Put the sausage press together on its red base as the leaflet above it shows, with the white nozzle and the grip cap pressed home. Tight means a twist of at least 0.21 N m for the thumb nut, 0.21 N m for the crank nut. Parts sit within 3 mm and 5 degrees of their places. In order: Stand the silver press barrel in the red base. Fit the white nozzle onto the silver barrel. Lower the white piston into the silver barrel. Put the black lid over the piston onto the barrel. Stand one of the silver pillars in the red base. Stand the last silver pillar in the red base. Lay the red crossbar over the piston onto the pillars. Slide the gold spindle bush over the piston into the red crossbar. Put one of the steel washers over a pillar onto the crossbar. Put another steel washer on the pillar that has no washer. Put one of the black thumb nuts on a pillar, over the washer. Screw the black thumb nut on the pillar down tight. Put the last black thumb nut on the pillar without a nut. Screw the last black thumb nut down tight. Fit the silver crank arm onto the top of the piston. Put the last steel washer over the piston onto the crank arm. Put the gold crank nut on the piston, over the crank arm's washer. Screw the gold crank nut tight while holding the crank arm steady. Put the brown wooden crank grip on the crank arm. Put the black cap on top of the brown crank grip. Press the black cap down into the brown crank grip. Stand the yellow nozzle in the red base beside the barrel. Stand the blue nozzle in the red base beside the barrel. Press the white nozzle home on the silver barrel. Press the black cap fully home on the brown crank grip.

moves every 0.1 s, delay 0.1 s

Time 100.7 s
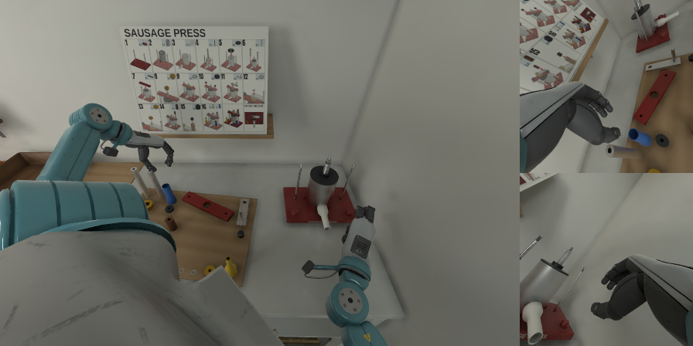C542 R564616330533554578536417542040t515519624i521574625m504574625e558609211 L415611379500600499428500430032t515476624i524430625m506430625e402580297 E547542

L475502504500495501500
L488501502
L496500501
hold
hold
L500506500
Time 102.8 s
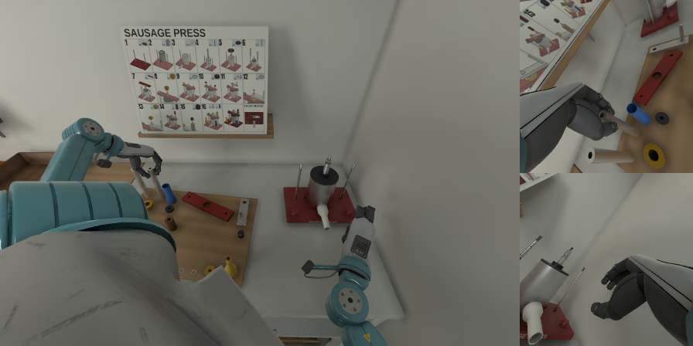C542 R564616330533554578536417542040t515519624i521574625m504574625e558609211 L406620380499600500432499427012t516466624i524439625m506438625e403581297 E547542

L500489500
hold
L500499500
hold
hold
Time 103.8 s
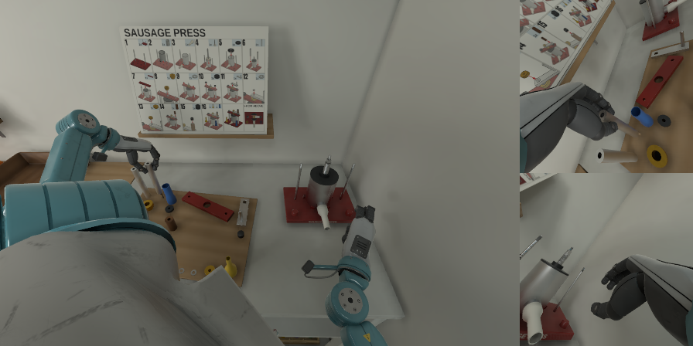C542 R564616330533554578536417542040t515519624i521574625m504574625e558609211 L406615380500600500432499427012t516466624i524439625m506438625e406584299 E547542

L500500500500500500500
R500500500
hold
hold
Lt499493498
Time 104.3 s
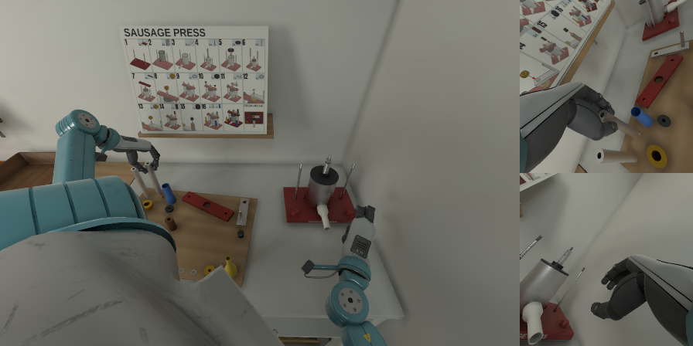C542 R564616330533554578536417542040t515519624i521574625m504574625e558609211 L406615380500600500432500427012t516466624i524439625m506438625e410587302 E547542

L501499500
L504496504
L509493508500499500500
L521487513500498500500
L534481515500497500500
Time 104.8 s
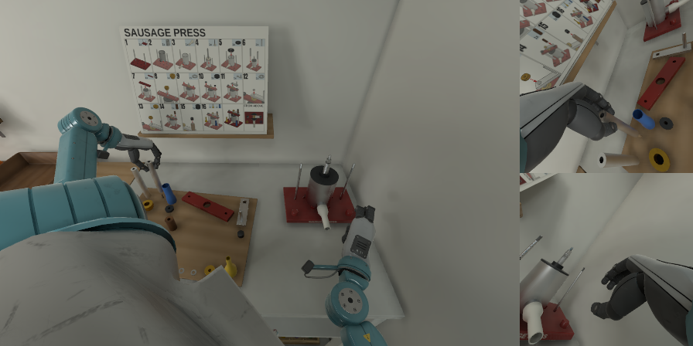C542 R564616330533554578536417542040t515519624i521574625m504574625e558609211 L408614382500600500433499426012t514466624i523439625m506438625e411587303 E547542

L545478512501496499500e513504511
L550479506501496499500
L553480501500496499500
L554481499500496499500t502492498
L554482500500496499500
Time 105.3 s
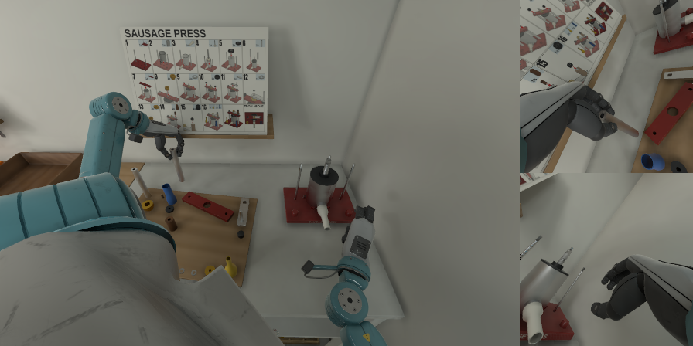C542 R564616330533554578536417542040t515519624i521574625m504574625e558609211 L428605387500600500437500422012t514466624i523439625m507439625e416589308 E547542

L554483500500496499500
L554482500500496499500
L554482500500496500500
L554482499500496500500
L553483497500496499500
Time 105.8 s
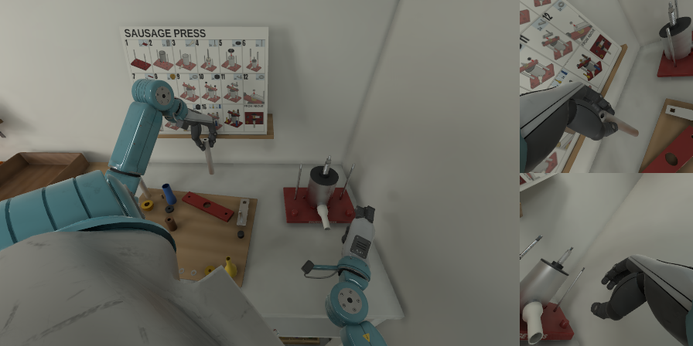C542 R564616330533554578536417542040t515519624i521574625m504574625e558609211 L459595387500600500444500417012t515466624i523439625m506439625e423589315 E547542

L553483496500496499500
L553482494500496499500
L553482494500496499500
L553482494501497499500e532490523
L553482496501497499500
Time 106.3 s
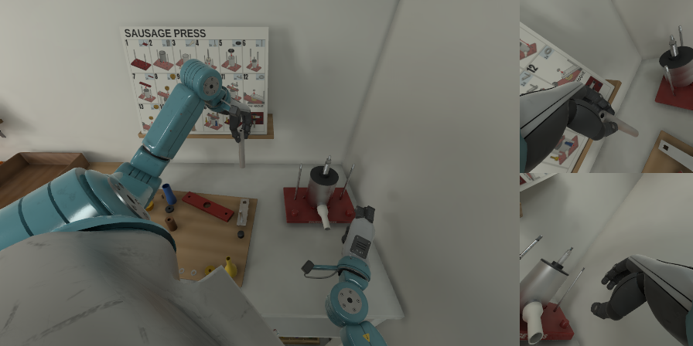C542 R564616330533554578536417542040t515519624i521574625m504574625e558609211 L488585385500600500451500413012t515466624i523439625m506439625e432582328 E547542

L554483498500496499500
L554483502500496499500
L554483505500496499500
L554483506500496499500
L554485506501497499500
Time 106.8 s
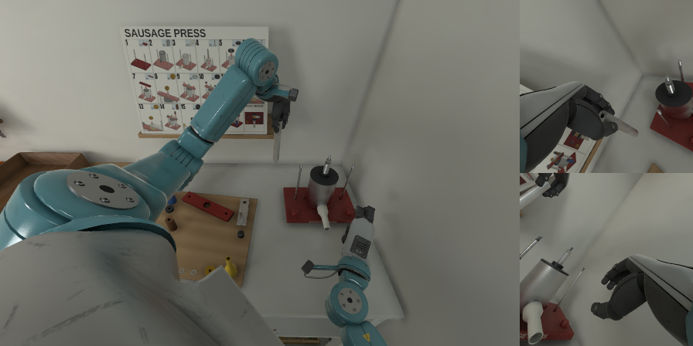C542 R564616330533554578536417542040t515519624i521574625m504574625e558609211 L514577385501600501456501410012t515466624i523439625m506439625e456575338 E547542

L555487504501497499500
L555490500501497499500
L555493495501497499500
L555496490500497499500
L555498486500498499500
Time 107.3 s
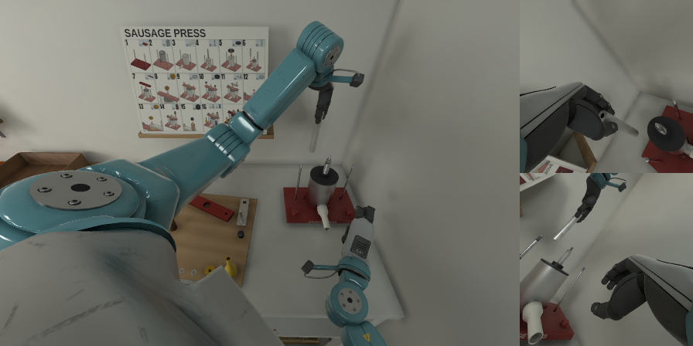C542 R564616330533554578536417542040t515519624i521574625m504574625e558609211 L546570386501600501463501407012t515466624i523439625m506439625e483566339 E547542

L554500484501498499500
L548504483501498499500
L540508484
L526510489500499500500
L513510495
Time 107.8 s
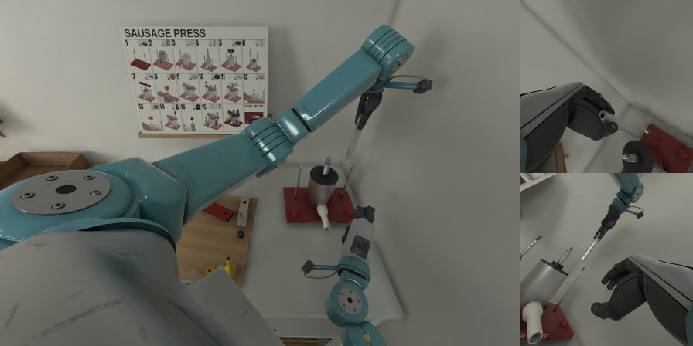C542 R564616330533554578536417542040t515519624i521574625m504574625e558609211 L572572379502600501467502406012t515466624i523439625m506439625e503559331 E547542

L504507499
hold
hold
L500500500500500499500
hold
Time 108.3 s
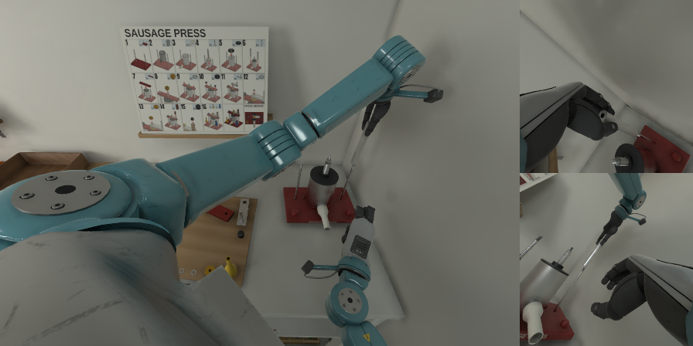C542 R564616330533554578536417542040t515519624i521574625m504574625e558609211 L576575377502600501467502406012t515466624i523439625m506439625e506559330 E547542

hold
L500502500
L500506500499500500500
L500506500
hold
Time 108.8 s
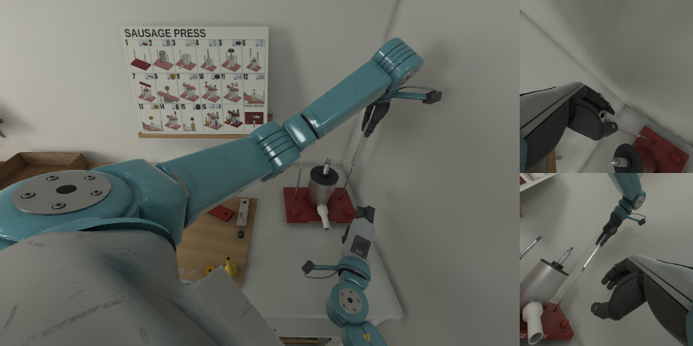C542 R564616330533554578536417542040t515519624i521574625m504574625e558609211 L576576377503600501467502406012t515466624i523439625m506439625e505560330 E547542

Lt500492497m499503499
hold
hold
L500500500
L500497500
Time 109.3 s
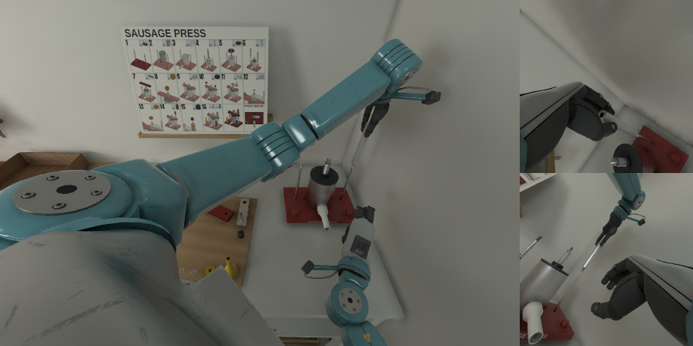C542 R564616330533554578536417542040t515519624i521574625m504574625e558609211 L576576377503600501467501406012t515466623i523439625m505439625e505560330 E547542

L500496500
hold
hold
hold
L500500499501500500500t501493498i500505498
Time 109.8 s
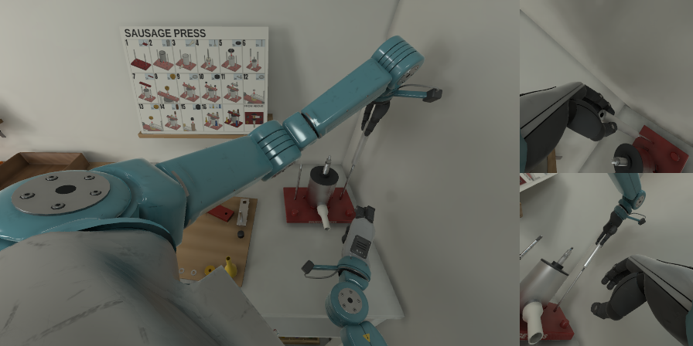C542 R564616330533554578536417542040t515519624i521574625m504574625e558609211 L576575377502600500467501406012t515465623i524439625m505438625e506560330 E547542

L500501498502500499500
hold
hold
L500499500
hold
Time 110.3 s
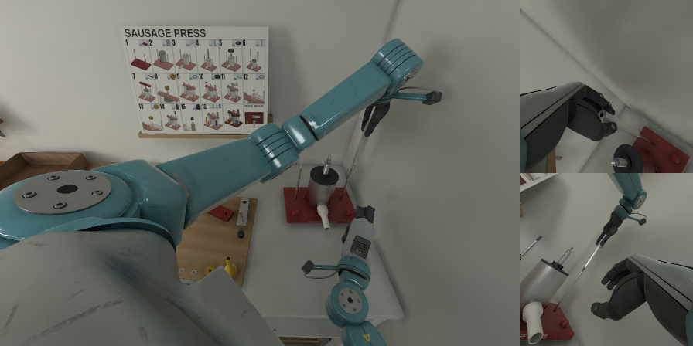C542 R564616330533554578536417542040t515519624i521574625m504574625e558609211 L576575377503600502467503406011t514465623i524440625m505439625e505561330 E547542

hold
hold
L500503500500500501500
L500506501501500503500
hold
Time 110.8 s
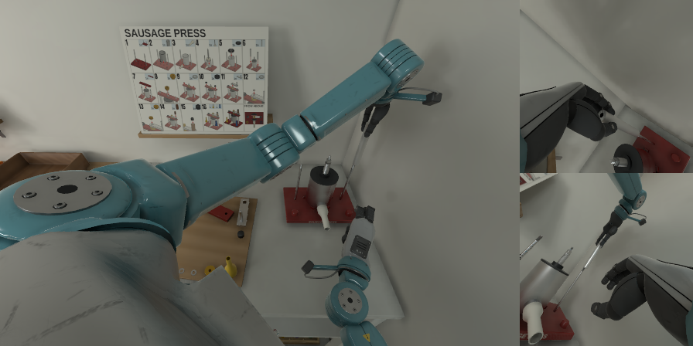C542 R564616330533554578536417542040t515519624i521574625m504574625e558609211 L576576377502600502467503406011t514465623i524440625m505439625e505561330 E547542

L500503500
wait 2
L499500500
L500497500
L500497501
hold
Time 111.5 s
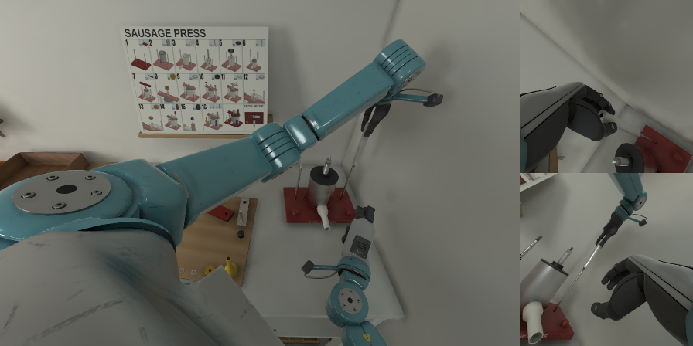C542 R564616330533554578536417542040t515519624i521574625m504574625e558609211 L576576377501600503467503406011t514465623i524440625m505439625e506560329 E547542

hold
L500499500500500501500
L501500500
L501503500500500501500
L500505500
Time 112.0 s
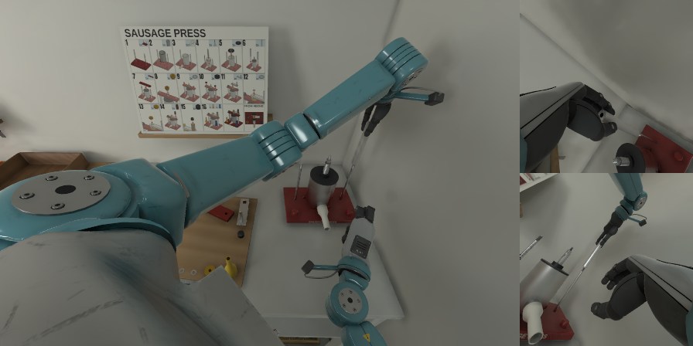C542 R564616330533554578536417542040t515519624i521574625m504574625e558609211 L576575377500600503467502406011t514465623i524440625m505439625e506560329 E547542

Lt502494499i498505499m501503499
L500501500
hold
hold
L500507500
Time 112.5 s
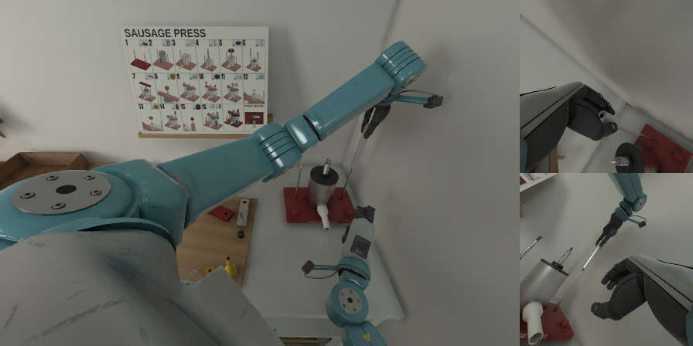C542 R564616330533554578536417542040t515519624i521574625m504574625e558609211 L576577377499600503467502406012t515466624i524440625m506439625e506560329 E547542

L500515500
L500526500
L500535500
L499545499
L499548500
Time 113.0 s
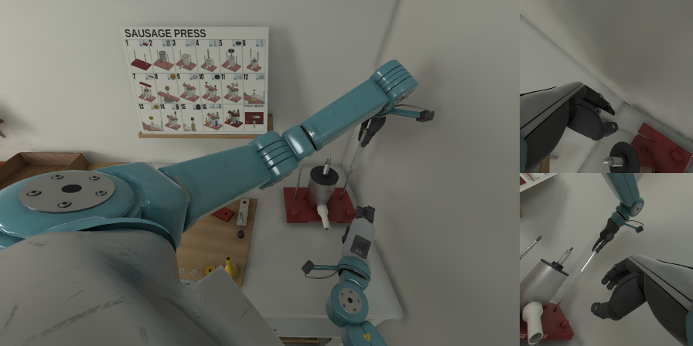C542 R564616330533554578536417542040t515519624i521574625m504574625e558609211 L576584377500600503467503406012t516466624i523440625m506439624e505566328 E547542

L499548500
L500543500
L500541499
L500539500e495512496
L500531500
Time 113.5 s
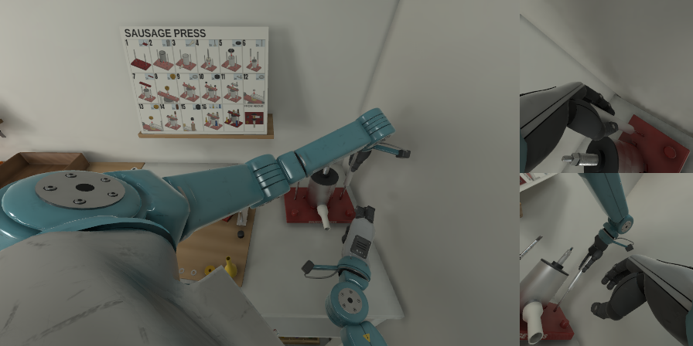C542 R564616330533554578536417542040t515519624i521574625m504574625e558609211 L576610377499600503467502406012t516466624i523440625m506439625e502576325 E547542

L499520500t500494498i499503498m500502499
L500510500t500498500i500501500m500501500
L500504500t500501500i500499500m500499500
Lt500502500i500499500m500499500
Lt500502500i500498500m500498500
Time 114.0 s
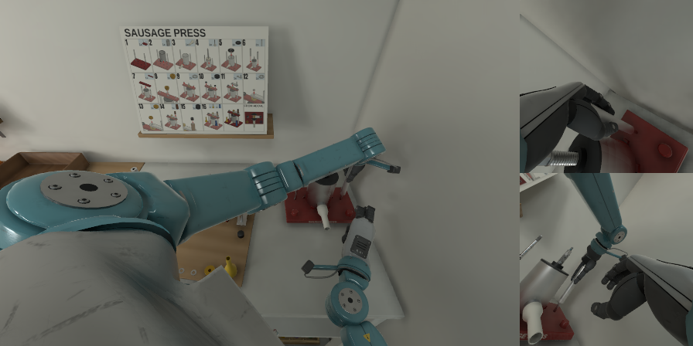C542 R564616330533554578536417542040t515519624i521574625m504574625e558609211 L576620377499600503467502406014t516467624i524439625m506439625e501579323 E547542

Lt500502500i500498500m500497500
Lt500506500i500494500m500494500
Lt500507500i500493500m500494500
hold
hold
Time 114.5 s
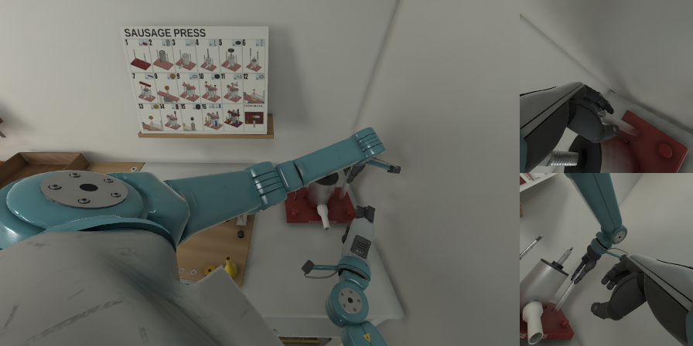C542 R564616330533554578536417542040t515519624i521574625m504574625e558609211 L576620377499600503467502406025t515473624i524433625m506433625e501579323 E547542

hold
Lm500499500e502503496
Le504506492
Le506507490
Le505506490
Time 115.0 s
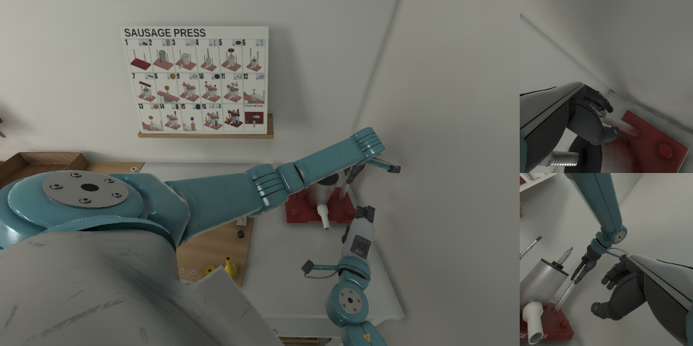C542 R564616330533554578536417542040t515519624i521574625m504574625e558609211 L576620377499600503467502406030t515476624i524430625m506430625e501580322 E547542

hold
hold
hold
L500492500
L500483500
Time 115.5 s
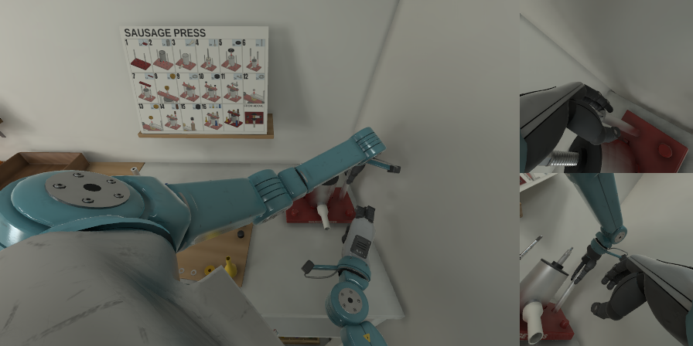C542 R564616330533554578536417542040t515519624i521574625m504574625e558609211 L576620377499600503467502406031t515476624i524430625m506430625e503581319 E547542

L499472501
L495464502500499500500t500501500i500499500
L485460506500496500500
L473461510499494500500
L462464512499493500500
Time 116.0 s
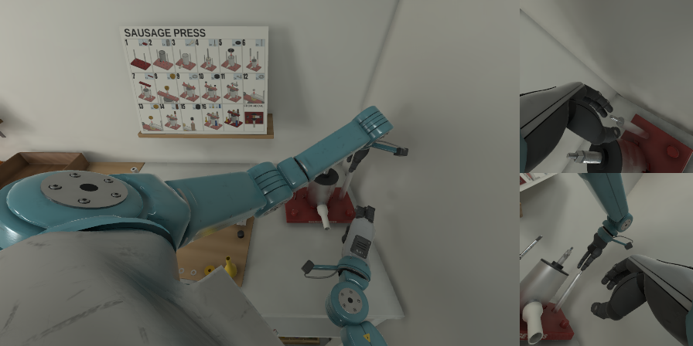C542 R564616330533554578536417542040t515519624i521574625m504574625e558609211 L573605378499600503469503405031t515476624i524430625m506430625e502578322 E547542

L456469512500493500500
L452475511500492500500
L449480511499491501500
L446487509499491501500
L444494506500491500500
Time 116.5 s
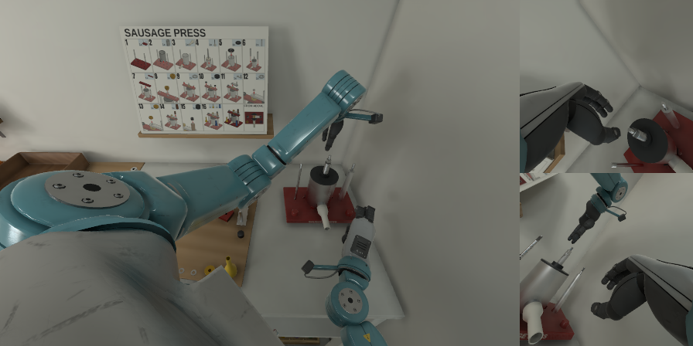C542 R564616330533554578536417542040t515519624i521574625m504574625e558609211 L549589384500600502483502401032t515477624i524429625m506430625e491579329 E547542

L444502503500491500500
L444508500499491501500
L446514499499491501500
L447517499500491500500e458516494
L447519499500491500500
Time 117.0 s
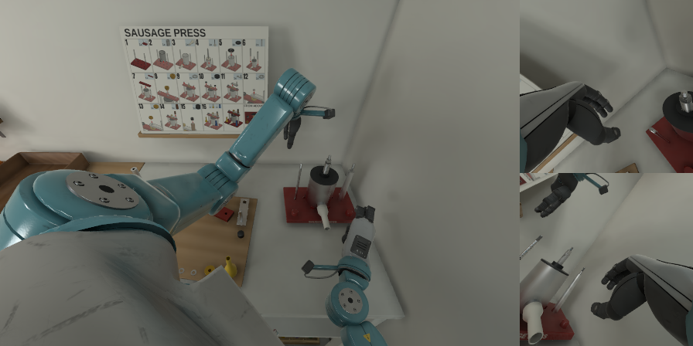C542 R564616330533554578536417542040t515519624i521574625m504574625e558609211 L520590385500600502499502400032t515477624i524429625m506430625e471588329 E547542

L447520499499492501500
L447521500499492501500
L447520502500491501500
L447519503500491500500
L446518504499491500500
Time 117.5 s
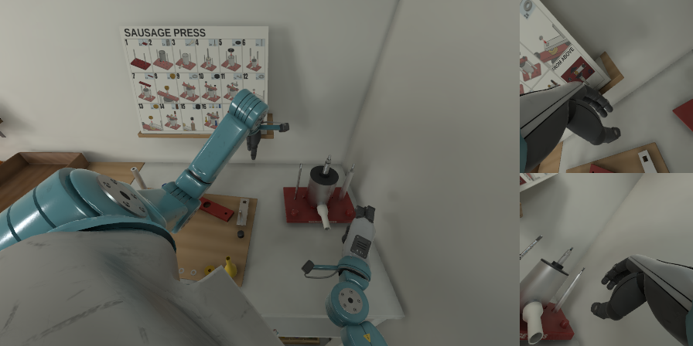C542 R564616330533554578536417542040t515519624i521574625m504574625e558609211 L491601384499600501515502401032t515477624i524429625m506431625e449595322 E547542

L446517505499491500500
L446516505500490501500m500498501
L445515504500490501500m500497501
L445513503499491500500m500499500
L445510502499491500500
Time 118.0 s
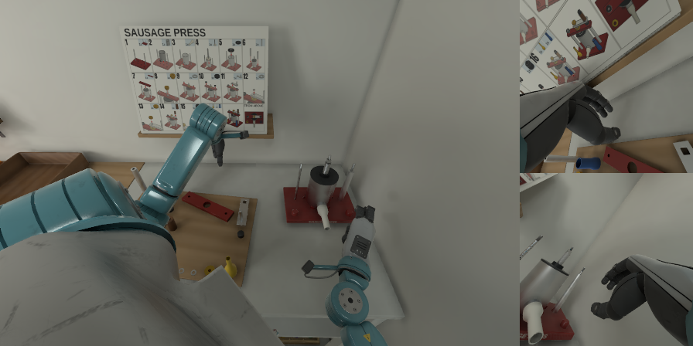C542 R564616330533554578536417542040t515519624i521574625m504574625e558609211 L462609386499600501532501405032t515477624i524429625m506430626e434599311 E547542

L445508502500491500500
L444505501500491501500
L444502501500492501500e481495488
L444499501500492500500
L444496500500491500500
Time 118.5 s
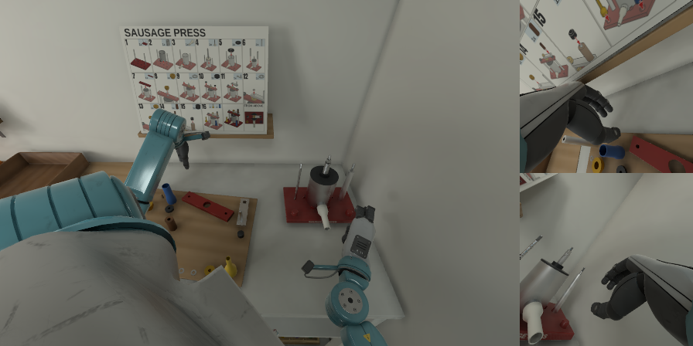C542 R564616330533554578536417542040t515519624i521574625m504574625e558609211 L432613387500600500546500411032t515477624i524429625m506429625e424598303 E547542

L444495498500491501500
L445495496500492501500
L446497494500493501500
L450499492500493500500
L463501492500494500500
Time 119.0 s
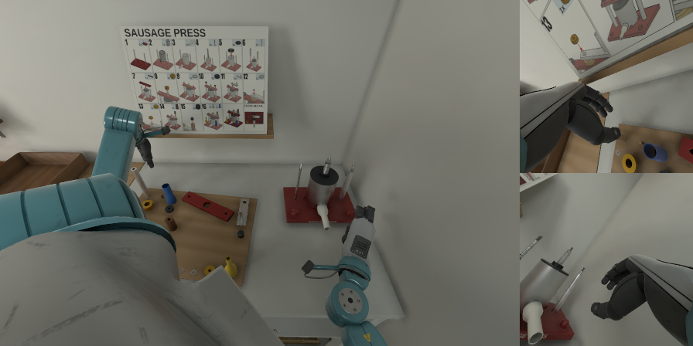C542 R564616330533554578536417542040t515519624i521574625m504574625e558609211 L403611385500600500559500419032t515477624i524429625m506429625e417595300 E547542

L476501493500496501500
L488501496
hold
hold
hold
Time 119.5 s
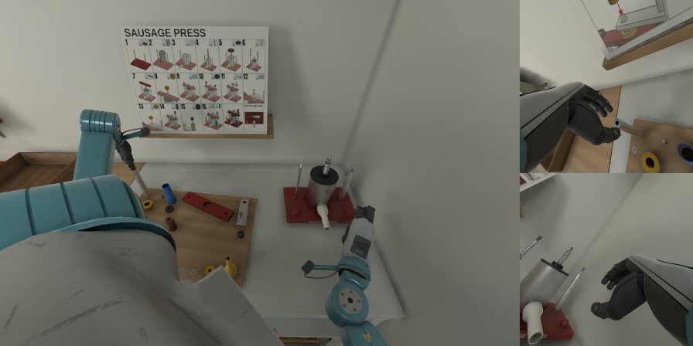C542 R564616330533554578536417542040t515519624i521574625m504574625e558609211 L391611382500600500564500423032t515477624i524429625m506429625e415594298 E547542

L501506501
L501512501
L500520500
L500524500t500497500i500502500m500502500
L500521500t500492500i500508500m500508500e502504493
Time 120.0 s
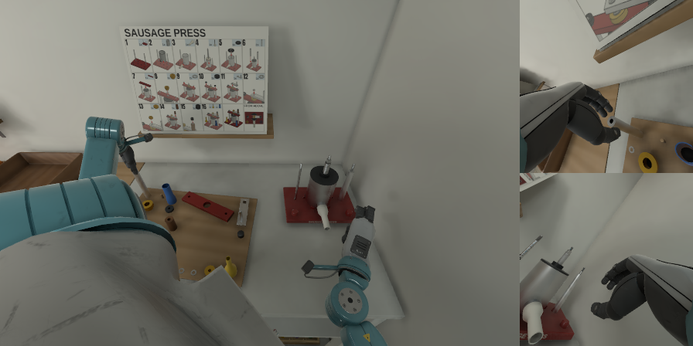C542 R564616330533554578536417542040t515519624i521574625m504574625e558609211 L391618382500600500564500423032t515477624i524429625m506429625e416595297 E547542

L500515500t500488500i500511500m500512500
L500508500t500492500m500508500
Lt500496499i500501499m500501499
Lt500493497i499501499m500501498
L500500500t501490497i499502499m500503498
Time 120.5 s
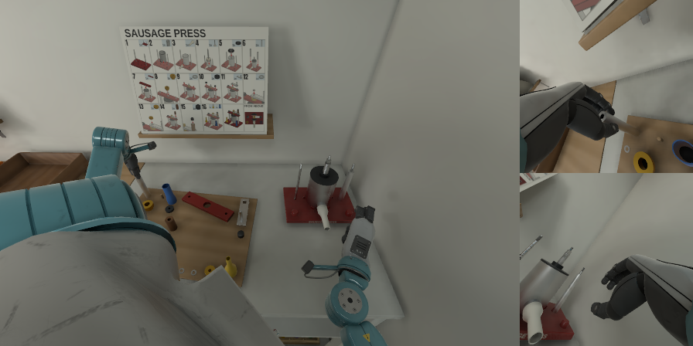C542 R564616330533554578536417542040t515519624i521574625m504574625e558609211 L391623382499600500564500423015t515468624i524438625m507438625e417597295 E547542

Lt501492497
L500498500t500494498i500504499
L500492500i500505499m499505499
L500485500t500493499
L500482500i499504499
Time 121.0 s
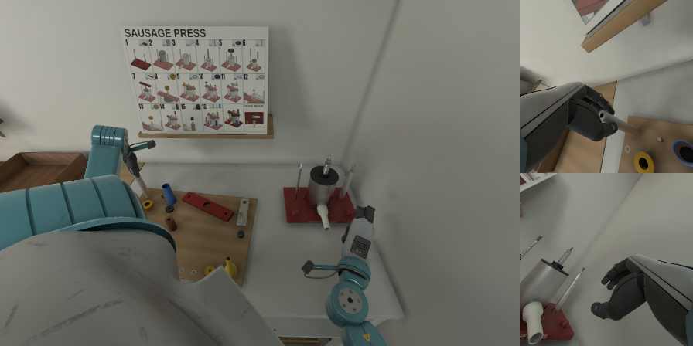C542 R564616330533554578536417542040t515519624i521574625m504574625e558609211 L391621382500600500564500423013t515466623i524439625m506438625e417597295 E547542

L500483500
L500489500t501491497i499504499m500505498
hold
hold
hold
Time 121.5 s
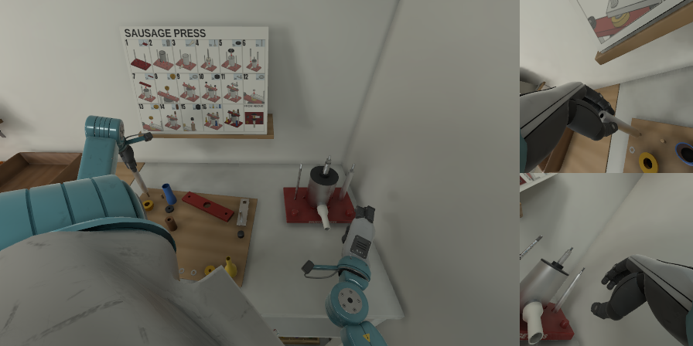C542 R564616330533554578536417542040t515519624i521574625m504574625e558609211 L391615382499600500564500423013t515466624i524439625m506439625e415595297 E547542

L507498503500501500500
L516495507500502500500
L529491511500504500500
L540487513500505500500
L548484510500506500500
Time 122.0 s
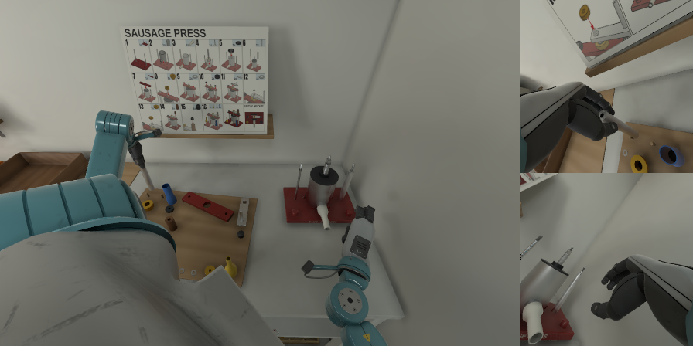C542 R564616330533554578536417542040t515519624i521574625m504574625e558609211 L400613386499600500561500420013t515466624i524439625m506439625e417595299 E547542

L552483506500506500500
L553484502500506500500e508499513
L552483501500506499500e507497514
L552483500500507499500
L553483500500507499500
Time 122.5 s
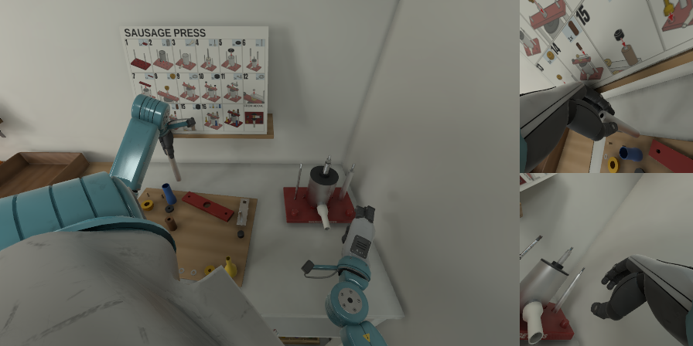C542 R564616330533554578536417542040t515519624i521574625m504574625e558609211 L424605388499600500552501415013t515466624i523439625m506439625e421594307 E547542

L553483500500507500500
L553483501500507500500
L553483500500507499500
L553483499500507499500
L553483499500507499500
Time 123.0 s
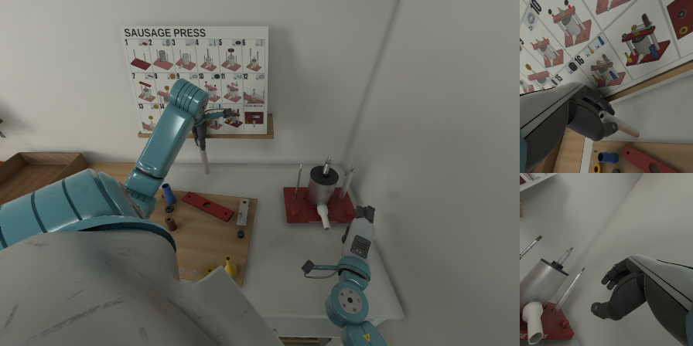C542 R564616330533554578536417542040t515519624i521574625m504574625e558609211 L455595388499600501540501409013t515467624i523439625m506439625e429591317 E547542

L553483499500507499500t500490498e516481526
L553483499500507500500e506469528
L552483499500506500500e507464529
L552483499500506499500e515467527
L552484499500507499500e522471524
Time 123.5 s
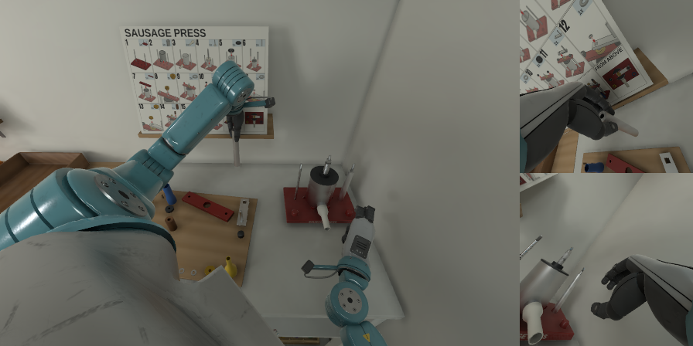C542 R564616330533554578536417542040t515519624i521574625m504574625e558609211 L484586388498600501529502404012t515466624i523439625m506439625e437579332 E547542

L552483497500507499500e526474520
L552482495500507499500e530473518
L552482491500507499500e531473515
L551483488500507499500e532474512
L551484484500506499500e533476509
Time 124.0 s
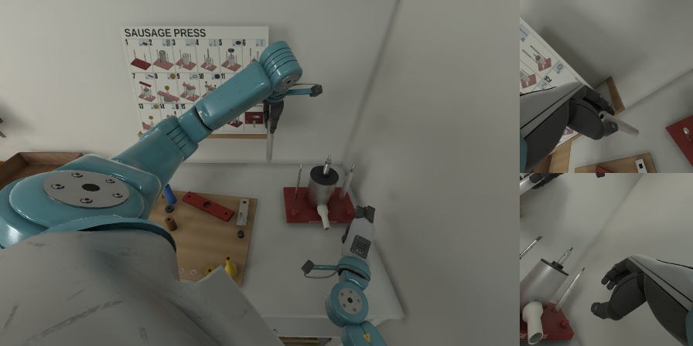C542 R564616330533554578536417542040t515519624i521574625m504574625e558609211 L508578386498600502519502402012t515466624i523439625m506439625e451564343 E547542

L549485482500506499500e534479506
L541490483500506499500e529484503
L531496487500504500500e522492500
L517503492500503500500e512497500
L507507496e501499500
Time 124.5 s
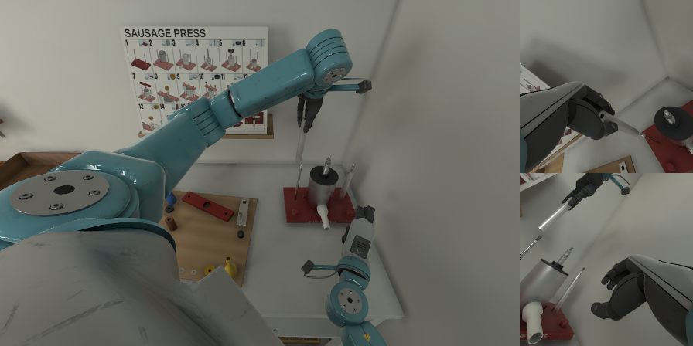C542 R564616330533554578536417542040t515519624i521574625m504574625e558609211 L532572378499600502508502400012t515466624i524439625m506439625e468554346 E547542

L501506499
L500502500
hold
hold
L500501500499500498500
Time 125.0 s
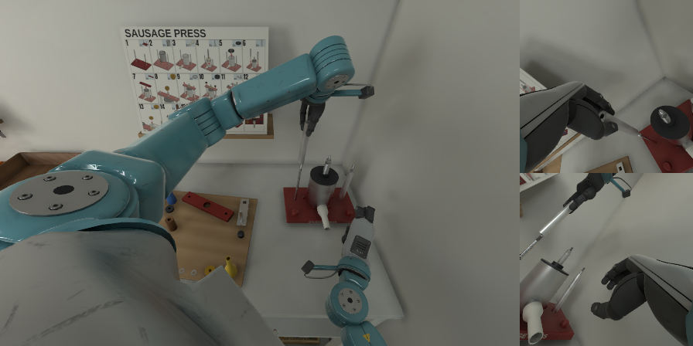C542 R564616330533554578536417542040t515519624i521574625m504574625e558609211 L533575377499600502507502400012t515466624i524439625m506439625e468554346 E547542

L500502500498500498500e495498501
L500504500e495497501
L500505500499499499500e496496501
hold
L500501500500500500500
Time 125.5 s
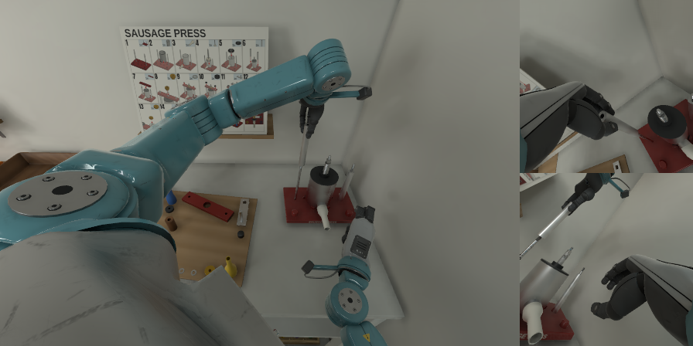C542 R564616330533554578536417542040t515519624i521574625m504574625e558609211 L534577377502600500508499400012t515466624i524439625m506439625e466553346 E547542

hold
hold
L500506500
L500514500
L499526500
L500536500
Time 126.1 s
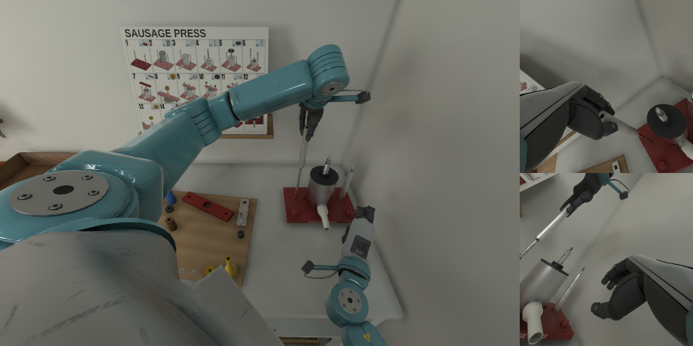C542 R564616330533554578536417542040t515519624i521574625m504574625e558609211 L534578377501600500508500400012t515466624i524439625m506439625e466554346 E547542

L500542500
L499543500
L499543500
L500543500e495514496
L500542499e496513496
